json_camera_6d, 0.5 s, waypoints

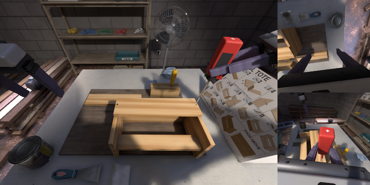R 240 -79 340, -78 20 59, 35 -64 68, 42. L -325 0 353, 0 53 85, -100 0 0, 112. Base. Head 0 43. Camera 530, 0 -73 -68
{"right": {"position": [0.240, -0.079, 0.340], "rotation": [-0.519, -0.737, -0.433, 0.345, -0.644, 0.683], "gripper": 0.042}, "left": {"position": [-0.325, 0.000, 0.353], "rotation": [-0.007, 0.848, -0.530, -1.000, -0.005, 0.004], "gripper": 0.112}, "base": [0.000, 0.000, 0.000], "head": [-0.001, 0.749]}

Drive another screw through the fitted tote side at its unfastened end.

{"right": {"position": [0.243, -0.073, 0.346], "rotation": [-0.518, -0.737, -0.434, 0.345, -0.644, 0.683], "gripper": 0.032}, "left": {"position": [-0.326, 0.000, 0.353], "rotation": [-0.006, 0.848, -0.530, -1.000, -0.005, 0.005], "gripper": 0.112}, "base": [0.000, 0.000, 0.000], "head": [0.002, 0.749]}
